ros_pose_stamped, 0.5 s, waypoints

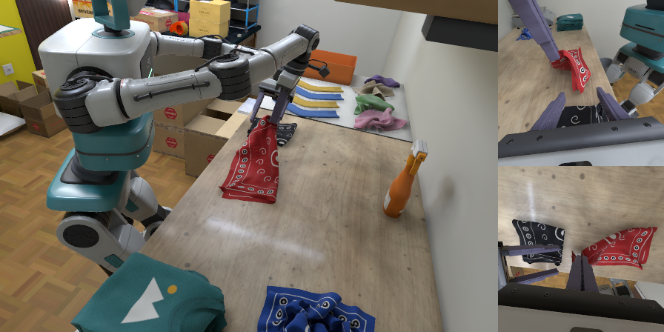R 521 19 999, -18 9 -98, -44 -90 0, 3. L 508 114 933, -40 -71 -57, -89 44 7, 76. Base. Camera 293 -884 1466, 14 80 -58, 99 -11 9
right_pose: {position: {x: 0.5206, y: 0.0191, z: 0.9991}, orientation: {x: -0.969, y: 0.227, z: 0.098, w: 0.022}}
right_gripper: {position: 0.0027}
left_pose: {position: {x: 0.5082, y: 0.1144, z: 0.9330}, orientation: {x: 0.481, y: -0.746, z: 0.216, w: 0.408}}
left_gripper: {position: 0.0762}
base: {forward: 0.0000, left: 0.0000, turn_left: 0.000}

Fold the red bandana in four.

right_pose: {position: {x: 0.5208, y: 0.0189, z: 0.9992}, orientation: {x: -0.969, y: 0.227, z: 0.098, w: 0.022}}
right_gripper: {position: 0.0009}
left_pose: {position: {x: 0.4842, y: 0.0627, z: 0.9164}, orientation: {x: 0.482, y: -0.745, z: 0.211, w: 0.410}}
